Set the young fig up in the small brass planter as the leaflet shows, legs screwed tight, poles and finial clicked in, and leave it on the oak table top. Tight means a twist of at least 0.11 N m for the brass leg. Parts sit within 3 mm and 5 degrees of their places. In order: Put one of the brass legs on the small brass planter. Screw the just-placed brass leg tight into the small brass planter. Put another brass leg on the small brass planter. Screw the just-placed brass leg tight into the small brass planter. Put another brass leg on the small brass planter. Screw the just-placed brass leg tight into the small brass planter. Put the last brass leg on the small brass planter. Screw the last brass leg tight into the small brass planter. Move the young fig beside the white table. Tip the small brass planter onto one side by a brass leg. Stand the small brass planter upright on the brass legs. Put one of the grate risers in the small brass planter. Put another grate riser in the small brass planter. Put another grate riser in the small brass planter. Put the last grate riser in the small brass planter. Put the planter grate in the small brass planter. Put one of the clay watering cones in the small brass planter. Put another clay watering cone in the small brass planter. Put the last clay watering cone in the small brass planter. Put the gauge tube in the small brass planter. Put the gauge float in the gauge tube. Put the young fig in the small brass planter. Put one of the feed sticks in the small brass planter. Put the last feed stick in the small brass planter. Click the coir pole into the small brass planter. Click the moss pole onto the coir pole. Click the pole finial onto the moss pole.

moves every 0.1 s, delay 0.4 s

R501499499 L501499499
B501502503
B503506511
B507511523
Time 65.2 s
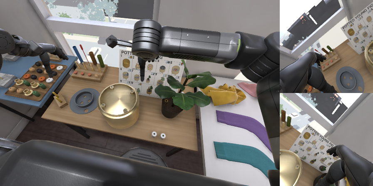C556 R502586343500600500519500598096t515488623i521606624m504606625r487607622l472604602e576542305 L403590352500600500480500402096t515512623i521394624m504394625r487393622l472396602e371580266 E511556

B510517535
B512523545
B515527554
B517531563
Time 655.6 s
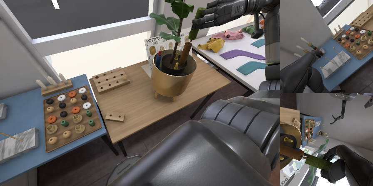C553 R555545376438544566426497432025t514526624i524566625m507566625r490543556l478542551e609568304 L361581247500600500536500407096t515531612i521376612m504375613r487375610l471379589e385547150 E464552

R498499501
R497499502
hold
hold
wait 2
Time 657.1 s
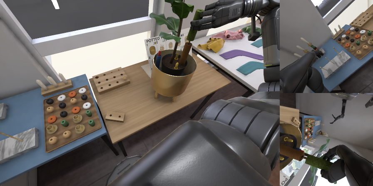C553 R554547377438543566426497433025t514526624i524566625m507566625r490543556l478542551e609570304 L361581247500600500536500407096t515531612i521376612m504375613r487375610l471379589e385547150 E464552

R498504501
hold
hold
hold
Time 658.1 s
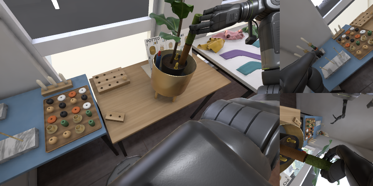C553 R554550377438542566426497433025t515526624i524566625m507566625r490543556l478542551e609571302 L361581247500600500536500407096t515531612i521376612m504375613r487375610l471379589e385547150 E464552

R499504501
R499506501
R498507502
R499509503
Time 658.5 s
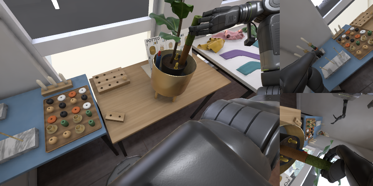C553 R554552376438542566426497433025t514526624i523566625m506566625r490543556l478542551e609572302 L361581247500600500536500407096t515531612i521376612m504375613r487375610l471379589e385547150 E464552

R499510503e502501496
R500500502500500500500
R500499502499500500500t510532488m500486494
hold
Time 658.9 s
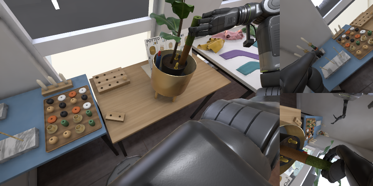C553 R554553377438542566426497433024t512526624i523566625m506566625r490543556l478542551e609573302 L361581247500600500536500407096t515531612i521376612m504375613r487375610l471379589e385547151 E464552

hold
hold
hold
hold
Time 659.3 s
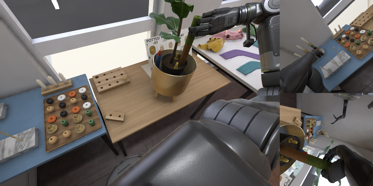C553 R554552376438542566426496433024t512526624i523566626m506566625r490543556l478542551e609572301 L360581247500600500536500407096t515531612i521376612m504375613r487375610l471379589e385547150 E464552

R499500502
R499499501
R499499501
R499498501
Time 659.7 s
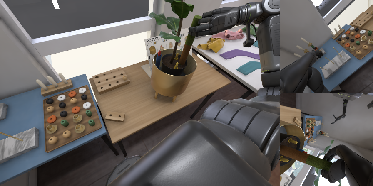C553 R554552376438542566426496433025t513526624i523566626m507566625r490543556l478542551e609572301 L361581247500600500536500407096t515531612i521376612m504375613r487375610l471379589e385547150 E464552

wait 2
R499499500500500500500t506525492i498486496m499489496
Rt502509498i499495499m500496499
Rt500499500i500501500m500501500
R499500501t500499500i500501500
Rt500499500i500502500m500502500
R499499500t500498500i500502500m500502500
R504496495t501495500i500505500m500505500r500499501l500499501
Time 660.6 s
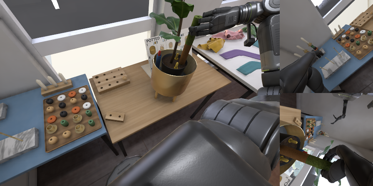C553 R554552376438542566426496433027t513524624i523567626m507567626r490543556l478542551e609572301 L361581247500600500536500407096t515531612i521376612m504375613r487375610l471379589e385547150 E464552

R509493489t501491500i500510500m500510500r500499502l501498503
R511493484t501491500i500510499m500510500r500498506l500498505
R508498480501502499500r500499504l500499503
R495514474503505499500t501498500r500497504l500500502
R481530470504508499500r500498503l501500502
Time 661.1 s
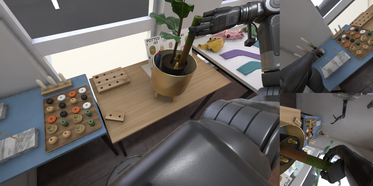C553 R556551375438542566426496433036t514520624i523572626m507572625r490542556l478541552e609573300 L361581247500600500536500407096t515531612i521376612m504375613r487375610l471379589e385547150 E464552

R469540469505510499500r500499503
R461544473506511499500e485542451
R452543483506511499500r500501502l500500502e484534458
R446540493506511499500e485525469
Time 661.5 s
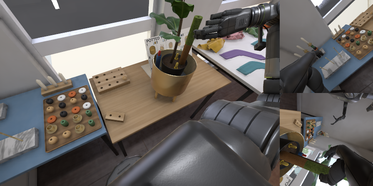C553 R556554365442540570423499437052t515513624i523580625m507580626r490539562l478539556e608584291 L361581247500600500536500407096t515531612i521376612m504375613r487375610l471379589e385547150 E464552

R443535504506510500500l500500502
R441531511506509500500
R440528516504508500500r500500501
R441526520503509499500e480515530
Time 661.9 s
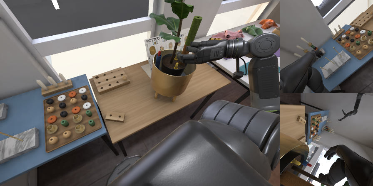C553 R540572357455535582413505451052t515513624i523580625m507580626r490540565l478539558e601599275 L360581247500600500536500407096t515531612i521376612m504375613r487375610l471379589e385547151 E464552

R443527524500511499500e464524537
R444529527495514498500e445533540
R448531532488518498500e428534540
R453532537482522498500e416528539
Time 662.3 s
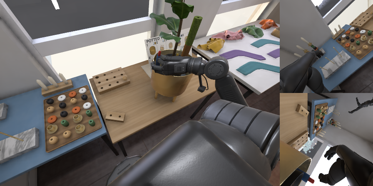C553 R516584361467529590407509463052t515513624i523580625m507580626r490540566l478539560e596605281 L361581247500600500536500407096t515531612i521376612m504375613r487375610l471379589e385547150 E464552

R460535542474526500500e412516537
R467537544469528502500e416504535
R471542544469526505500e426495528
R473546543472523507500
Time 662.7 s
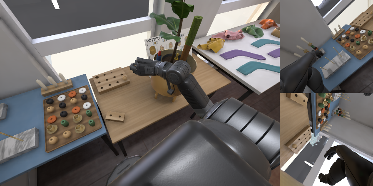C553 R497595371485536592402509481052t515513624i523580625m507580626r490540566l478539560e577615293 L361581247500600500536500407096t515531612i521376612m504375613r487375610l471379589e385547150 E464552

R475550538480517507500
R476553533487512506500e475492511
R478554527492508505500e487492511
R482552523494506505500
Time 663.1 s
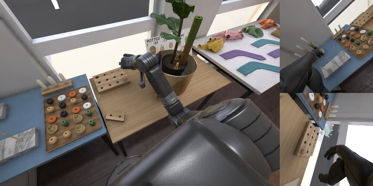C553 R484611388515569571401505516052t515513624i523580625m507580626r490540566l478539560e543619306 L361581247500600500536500407096t515531612i521376612m504375613r487375610l471379589e386547150 E464552

R490541514
R497528507
R502515502500500500500
R503507501
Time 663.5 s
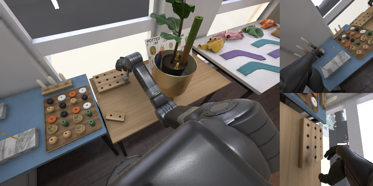C553 R473632401520584551406502534052t515513624i523580625m507580625r490540566l478539560e530615312 L361581247501600500536500407096t515531612i521376612m504375613r487375610l471379589e386547150 E464552

hold
hold
hold
hold
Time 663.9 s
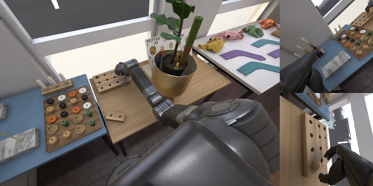C553 R470645404519586548407500536052t515513624i523580625m507580625r490540566l478539560e528614312 L361581247501600500536500407096t515531612i521376612m504375613r487375610l471379589e386547150 E464552

hold
R503500500
hold
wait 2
R501507500t500505500i500496500m499495500
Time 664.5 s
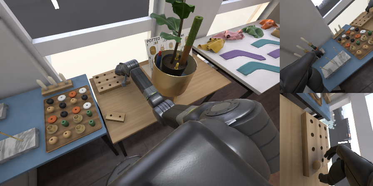C553 R470646404519586548407500536052t515513624i523580625m507580625r490540566l478539560e528614312 L361581247501600500536500407096t515531612i521376612m504375613r487375610l471379589e386547150 E464552

R501514500t500510500i500490500m499490500
R501519500500501501500t500512500i500488500m500488500e505502499
R501517500t500511500i500489500m500487500e508500502
R501511500t500510500i500489500m500492500e507499502
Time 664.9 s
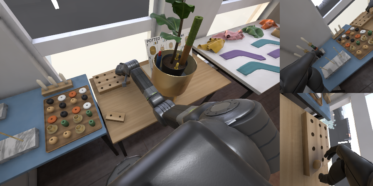C553 R471647404519586548407500536050t515514624i523580625m507579626r490540566l478539560e528614312 L361581247501600500536500407096t515531612i521376612m504375613r487375610l471379589e386547150 E464552

R501504500t500499500i500501500m500494499
Rt501508498i499498499m500497498r500500499l501500499
Rt503517495i499494498m500493497r500500497l501500497
Rt503525492i499489497m500490495
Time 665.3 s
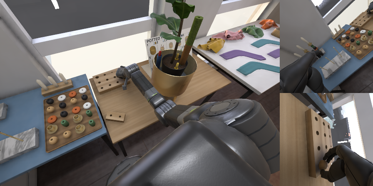C553 R471653404518586548407499537026t514525625i524567626m506565626r490540566l478539560e530615312 L361581247500600500536500407096t515531612i521376612m504375613r487375610l471379589e386547150 E464552

Rr500500497l501500497
Ri498488497m499488496r500500497
Rr500500497l500500498
Rr500500497l500500498
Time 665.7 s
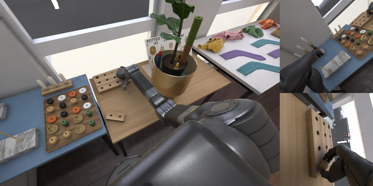C553 R471653404518586548407499537024t515526624i524567625m506564625r490540564l479539557e531615312 L361581247501600500536500407096t515531612i521376612m504375613r487375610l471379589e386547150 E464552

R501501500
R501498501r500501497l500501498
R501494501
R501488501
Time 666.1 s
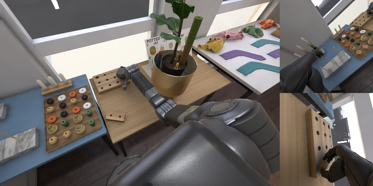C553 R471653404518586548407499537023t515527624i523567625m505564625r490540561l479539555e531615312 L361581247501600500536500407096t515531612i521376612m504375613r487375610l471379589e386547150 E464552

R501483499r500501499l500501498
R502484494500498500500
R504486487500496500500
R508487470500491500500i499487496r499501499l500501500
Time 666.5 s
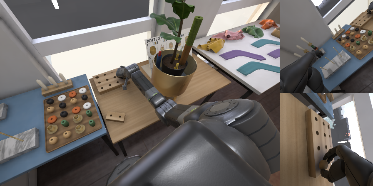C553 R471651404518586548407499537023t515527624i523567625m505564625r490540558l479540553e531614312 L361581247501600500536500407096t515531612i521376612m504375613r487375610l471379589e386547150 E464552

R513488454501486500500
R517489443501483500500
R519489440501481500500
R523486441501480500500e550504475
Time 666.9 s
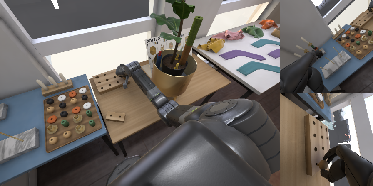C553 R472645400516586549406499533023t515527624i523567625m505564625r490541557l478541551e533615312 L361581247501600500536500407096t515531612i521376612m504375613r487375610l471379589e386547150 E464552

R529482445501480501500
R535476452501480501500
R539472458502480501500e561479487
R543467465502481501500e560473488
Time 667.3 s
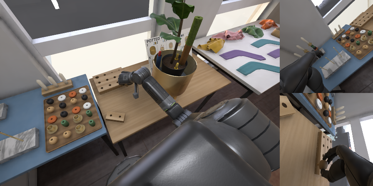C553 R479639374502584554400499505022t515527624i525567625m505563625r490542556l478542551e556620299 L361581247501600500536500407096t515531612i521376612m504375613r487375610l471379589e386547150 E464552

R545463471502482501500e556468489
R544458475502482501500e549467491
R541455478501484501500e539470491
R538452481501485500500e530473494
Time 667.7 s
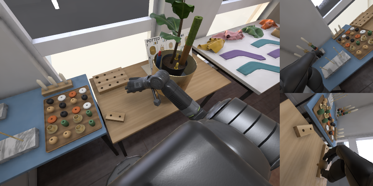C553 R494628356485582555403497478022t515527624i525567625m505563625r490542556l478542551e580613293 L361581247501600500536500407096t515531612i521376612m504375613r487375610l471379589e385547150 E464552

R535450484501486500500e521478498
R534447486501487499500
R532446487501488499500
R529446488501489499500
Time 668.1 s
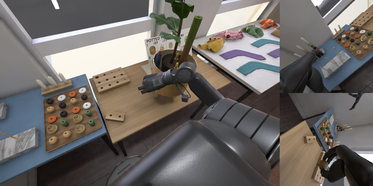C553 R510609345471580552410497455022t515527624i525567625m505563625r490542556l478542551e597601288 L361581247500600500536500407096t515531612i521376612m504375613r487375610l471379589e385547150 E464552

R525450490500490499500
R519460493500492499500
R512473496500495499500
R506486499
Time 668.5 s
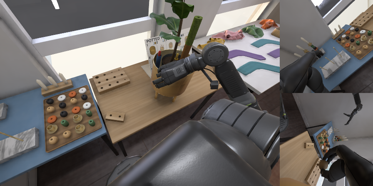C553 R523587338463579548420499440022t515527624i525567625m505563625r490542556l478542551e602593291 L361581247500600500536500407096t515531612i521376612m504375613r487375610l471379589e385547150 E464552

Ri497486496m501490496r500501499
hold
hold
hold
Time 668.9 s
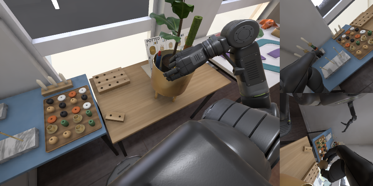C553 R529576336460580545425500434022t515527624i525567625m505563625r490542556l478542551e603589296 L361581247500600500536500407096t515531612i521376612m504375613r487375610l471379589e385547150 E464552

R499499502
R498499502
R498500502
hold
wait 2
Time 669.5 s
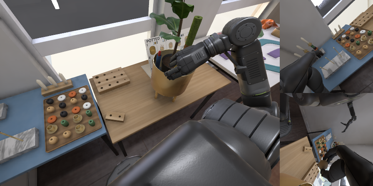C553 R529575336460580545425500434023t515527624i524567625m507563625r490543556l478542551e603588297 L361581247500600500536500407096t515531612i521376612m504375613r487375610l471379589e385547150 E464552

R501493502t502520494i498488496m500492497
R502489503t501517495i498489496m500493497
R502491503t501516496i498490497
Rt501515496m500494497
Rt501514496i498491497m500495498
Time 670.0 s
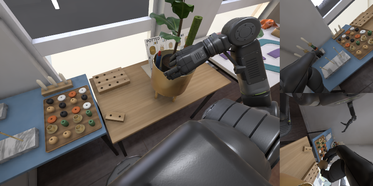C553 R529575336460580545425500434023t515527624i524567625m507563625r490543556l478542551e603588297 L361581247500600500536500407096t515531612i521376612m504375613r487375610l471379589e385547150 E464552

Rt501514497i498491498
Rt501513497
hold
Ri498492498 B500499499
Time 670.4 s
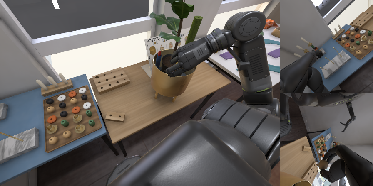C553 R530572337460580545425500434023t515526624i524567625m507563625r490543556l478542551e604586299 L361581247500600500536500407096t515531612i521376612m504375613r487375610l471379589e385547150 E464552

Rt501513497m500496499 B499491494
B496477485
B493463476
B492455471
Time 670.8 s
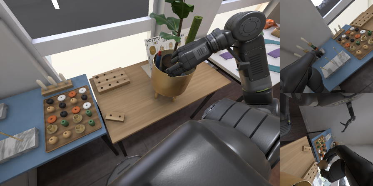C553 R530572337460580545425500434024t515526624i524567625m507564625r490543556l478542551e604586299 L361581247500600500536500407096t515531612i521376612m504375613r487375610l471379589e385547150 E464552

B492456471
B493463476
B496477485
hold
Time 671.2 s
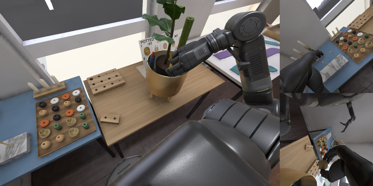C553 R531572337461580546425501434024t515526624i523567625m506564626r490543556l478542551e606587300 L362582248501600500536500407096t514531612i521376612m504375613r487375610l471379589e388547152 E464552

hold
hold
hold
hold
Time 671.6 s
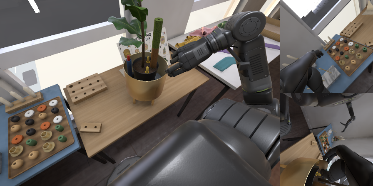C553 R529573336459580545425499434024t515526624i523567625m506564626r490543556l478542551e601586297 L360580247500600499536500407096t515531612i521376612m504375613r487375610l471379589e382547148 E464552

hold
hold
hold
hold
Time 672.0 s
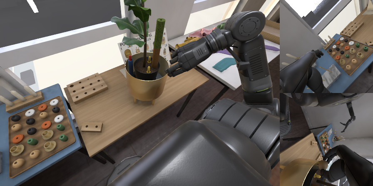C553 R530572337460580545425500434024t515526624i523567625m506564626r490543556l478542551e605586299 L361582247501600500536500407096t515531612i521376612m504375613r487375610l471379589e386547151 E464552

R500491503
R502481507499499500500
R503466513499497500500
R503453518498496499500
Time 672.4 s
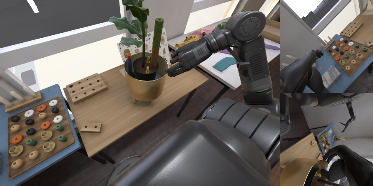C553 R530572337460580545425500434024t515526624i523567625m506564626r490543556l478542551e603586299 L361581247500600500536500407096t515531612i521376612m504375613r487375610l471379589e385547150 E464552

R501444522498496499500
R498443525498495499500
R493445530498494499500
R487449535497493499500
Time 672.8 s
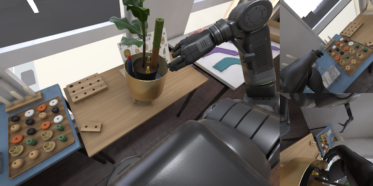C553 R530565339459580544426499433024t515526624i523567625m506564626r490543556l478542551e604580304 L361581247500600500536500407096t515531612i521376612m504375613r487375610l471379589e385547150 E464552

R477457540497492499500
R470468543497492499500e474429517
R469481540498493499500
R474492532499494500500
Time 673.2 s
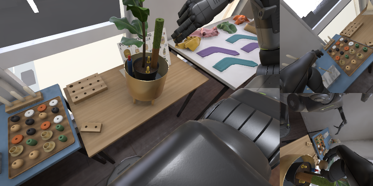C553 R529539351457583537432498426024t515526624i523567625m506564626r490543556l478542551e604546318 L361581247500600500536500407096t515531612i521376612m504375613r487375610l471379589e385547150 E464552

R485501519
R495508508500499500500
R501507501
hold
